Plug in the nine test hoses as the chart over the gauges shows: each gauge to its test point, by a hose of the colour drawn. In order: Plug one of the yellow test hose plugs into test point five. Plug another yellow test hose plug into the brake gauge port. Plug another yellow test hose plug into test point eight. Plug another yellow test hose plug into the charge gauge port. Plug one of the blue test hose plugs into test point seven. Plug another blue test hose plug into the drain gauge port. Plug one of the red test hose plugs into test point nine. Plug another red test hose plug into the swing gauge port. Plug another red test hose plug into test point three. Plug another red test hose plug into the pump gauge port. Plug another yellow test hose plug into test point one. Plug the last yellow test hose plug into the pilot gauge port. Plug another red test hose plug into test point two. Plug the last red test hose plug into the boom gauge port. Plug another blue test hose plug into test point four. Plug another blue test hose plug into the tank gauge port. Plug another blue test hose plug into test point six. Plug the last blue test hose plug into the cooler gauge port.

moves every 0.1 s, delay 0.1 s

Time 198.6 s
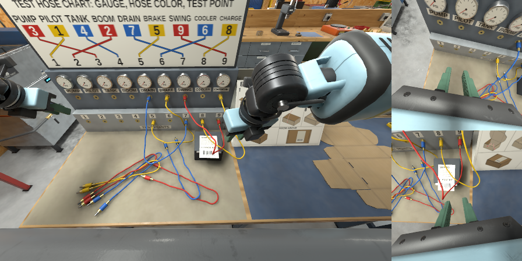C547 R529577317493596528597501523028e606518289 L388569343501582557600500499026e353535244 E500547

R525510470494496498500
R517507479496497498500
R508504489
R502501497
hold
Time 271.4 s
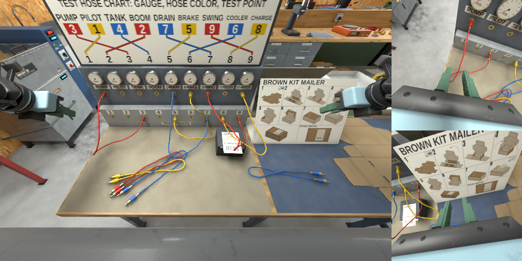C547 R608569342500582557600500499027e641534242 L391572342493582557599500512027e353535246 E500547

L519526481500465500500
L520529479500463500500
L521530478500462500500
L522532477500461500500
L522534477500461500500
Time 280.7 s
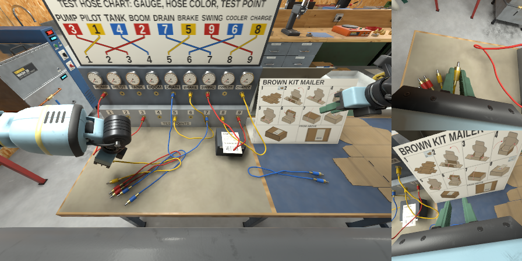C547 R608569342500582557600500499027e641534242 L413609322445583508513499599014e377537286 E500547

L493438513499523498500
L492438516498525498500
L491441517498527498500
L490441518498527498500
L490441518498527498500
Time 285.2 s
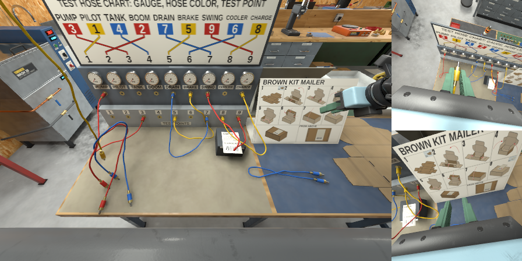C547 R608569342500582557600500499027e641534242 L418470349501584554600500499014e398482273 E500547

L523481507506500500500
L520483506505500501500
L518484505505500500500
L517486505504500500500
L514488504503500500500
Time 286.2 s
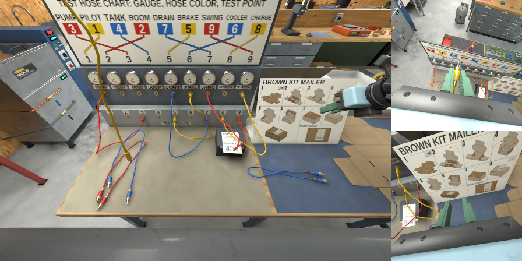C547 R608569342500582557600500499027e641534242 L436454354501575566600500499014e418474274 E500547

hold
hold
hold
hold
hold
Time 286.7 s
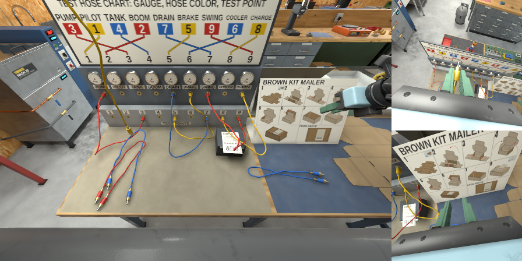C547 R608569342500582557600500499027e641534242 L436455354501575566600500499014e418474274 E500547

hold
hold
hold
hold
hold
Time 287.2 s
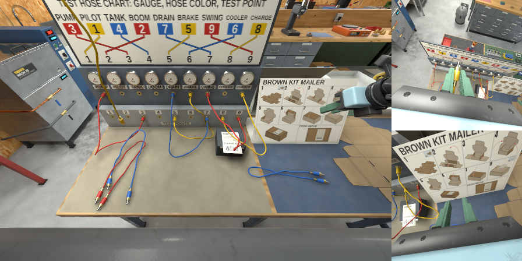C547 R608569342500582557600500499027e641534242 L436455354501575566600500499014e418474274 E500547

hold
hold
hold
hold
hold
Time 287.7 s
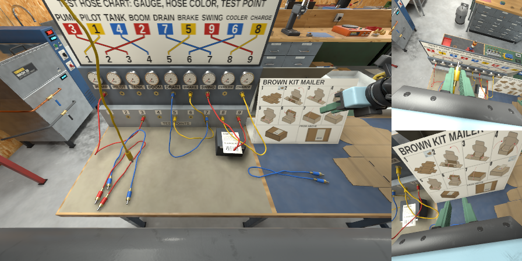C547 R608569342500582557600500499027e641534242 L436455354501575566600500499014e418474274 E500547

hold
hold
hold
hold
hold
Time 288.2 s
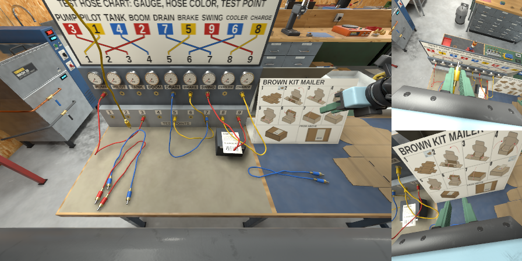C547 R608569342500582557600500499027e641534242 L436455354501575566600500499014e418474274 E500547

hold
hold
hold
hold
hold
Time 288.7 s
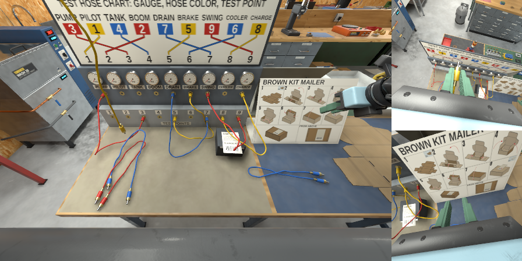C547 R608569342500582557600500499027e641534242 L436455354501575566600500499014e418474274 E500547

hold
hold
hold
hold
hold
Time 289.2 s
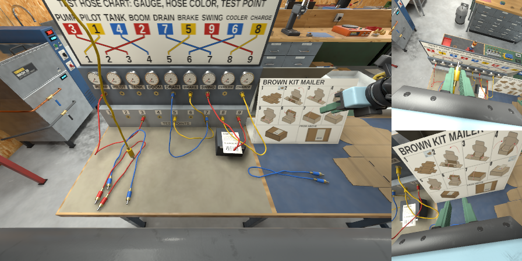C547 R608569342500582557600500499027e641534242 L436455354501575566600500499014e418474274 E500547

hold
hold
hold
hold
L501501499
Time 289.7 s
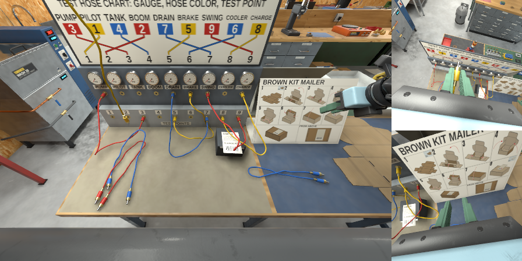C547 R608569342500582557600500499027e641534242 L436455354501575566600500499014e418474274 E500547

L505509498499500500500
L510519496497500500500
L520528492494500500500
L532534486492500500500
L544533481491500500500
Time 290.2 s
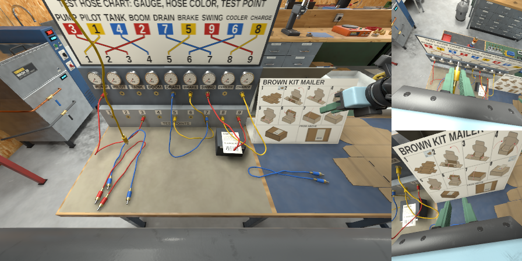C547 R608569342500582557600500499027e641534242 L441462352500578562600500499014e412477275 E500547

L550530479489500499500e512500505
L553528477489500499500
L553529477489500500500
L551531479489500500500
L547533481489500500500
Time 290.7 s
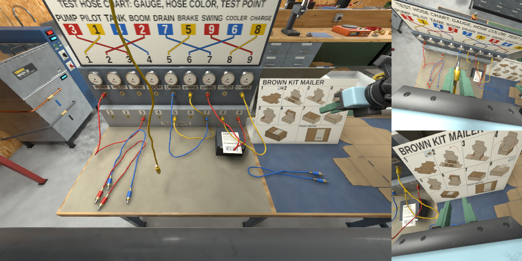C547 R608569342500582557600500499027e641534242 L467479341500588547600500499014e418478279 E500547

L536539484490500499500
L525543489491501499500
L514536493493501499500
L507525496496500500500
L500512501499500500500
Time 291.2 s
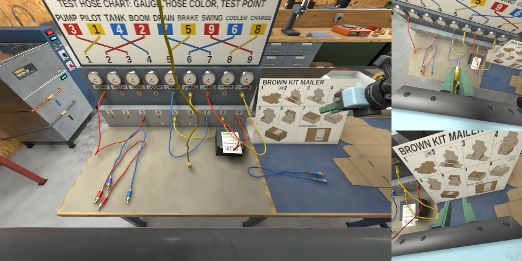C547 R608569342500582557600500499027e641534242 L485500333500595531600500499014e424484286 E500547

L493504505501500500500e492500498
L483499511504500500500
L475497516506500500500
L471497518506500500500
L469499518506500500500
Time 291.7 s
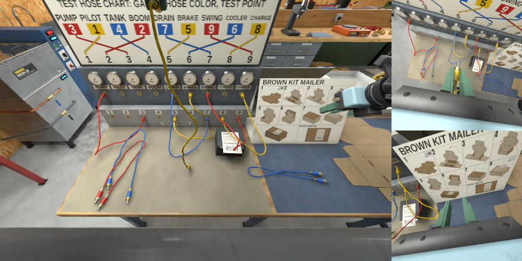C547 R608569342500582557600500499027e641534242 L479502337500594535600500499014e418485286 E500547

L467504515506500500500
L465511510505500500500
L464521502503500500500
L464529496
L465533493500500500500
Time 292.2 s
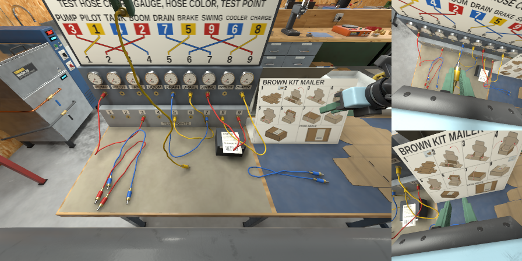C547 R608569342500582557600500499027e641534242 L461507344500590544600500499014e401491284 E500547

L465534491e461519485
L466535490e463521484
L466535489e465523483
L464538485
L462540479500500500500
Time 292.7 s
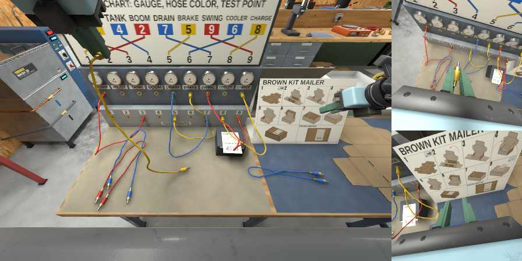C547 R608569342500582557600500499027e641534242 L442526339500589545600500499014e380503277 E500547

L460541477501500500500
L459542479502500500500
L457542483502501500500
L456542487502501500500
L455542492502500500500
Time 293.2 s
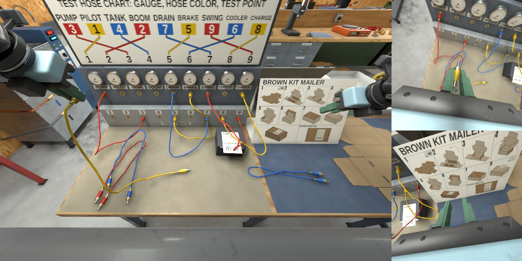C547 R608569342500582557600500499027e641534242 L419549329501588547600500499014e360522258 E500547

L455543497502500500500
L455543503502500500500
L457543509503500500500
L459544515503500501500
L461544521503500501500
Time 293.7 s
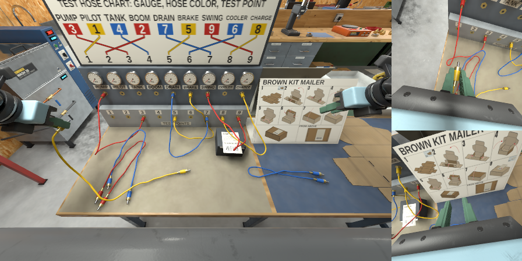C547 R608569342500582557600500499027e641534242 L395573329501586551600499498014e351537238 E500547

L465544529503500500500
L471543536
L481541543502500500500e506497534
L491538548503500500500
L504532552
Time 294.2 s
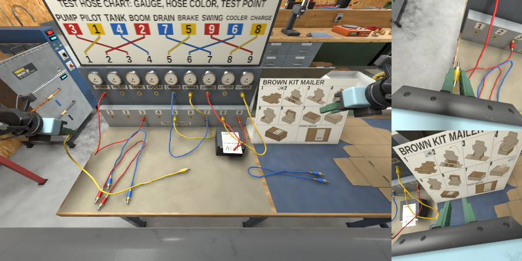C547 R608569342500582557600500499027e641534242 L378597346501584555600499498014e353539244 E500547

L516530551502500500500
L525523548
L530516540e525503546
L528510530
L521505519
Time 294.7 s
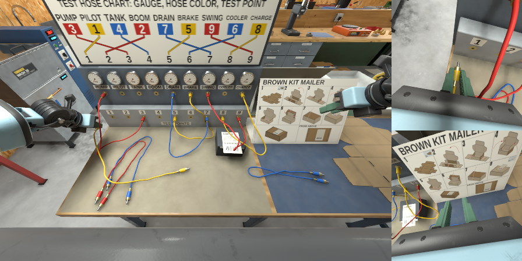C547 R608569342501582557600500499027e641534242 L386611371501582557600500498014e364541270 E500547

L511501509
L504501503500500500500
hold
hold
L501499500
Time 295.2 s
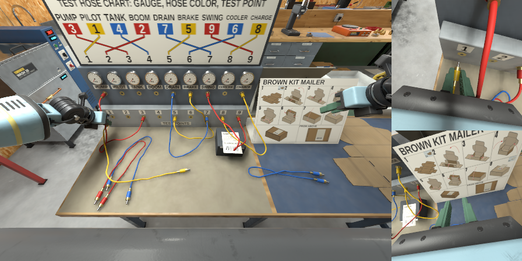C547 R608569342500582557600500499027e641534242 L391613376501582557600500498014e368541276 E500547

hold
hold
hold
hold
hold
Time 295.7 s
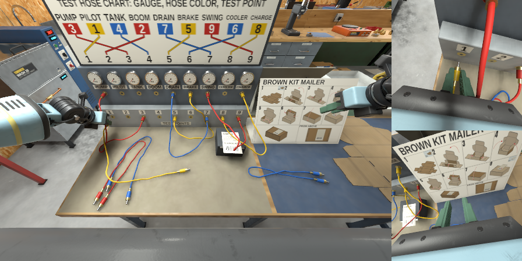C547 R608569342500582557600500499027e641534242 L391613376501582557600500498014e368541276 E500547

L501500506
L502499512500499500500
L502499514
L501499513
L500499513
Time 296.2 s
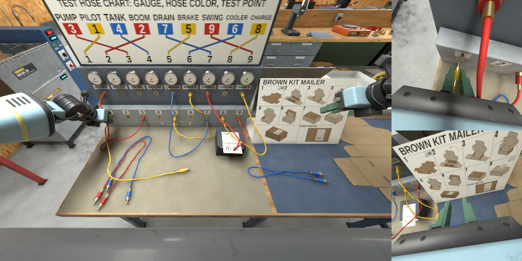C547 R608569342500582557600500499027e641534242 L392613380501582557600500499014e370542279 E500547

L500499513
L499499515
L499499515
L499499514
hold
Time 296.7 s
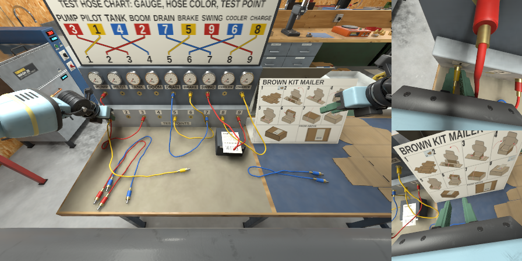C547 R608568342500582558600500499027e641534243 L392613385501583556600500499014e374543284 E500547

L499498506
L499499502
L499499501
L499500500
hold
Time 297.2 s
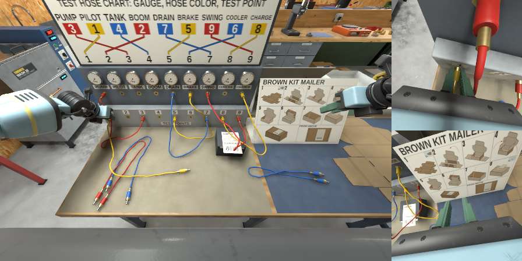C547 R608569342500582557600500499027e641534242 L392613384501582557600500499014e373543282 E500547

hold
L500500499
L500499497
L500499499
L501499500499500500513
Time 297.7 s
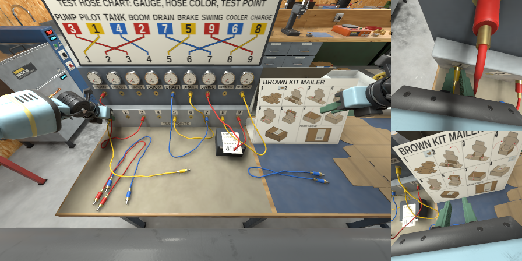C547 R608569342500582557600500499027e641534241 L392613384501582558600500499014e373543282 E500547

hold
hold
L500500501
L500499501
L500492497
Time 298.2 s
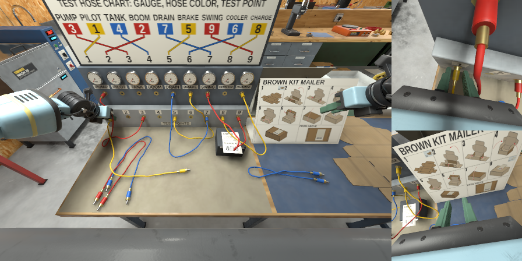C547 R608569342500582557600500499027e641534242 L392613384501582557600500499027e373543282 E500547

L500483491
L500472485
L500464481
L500460478e485481479
L500458477
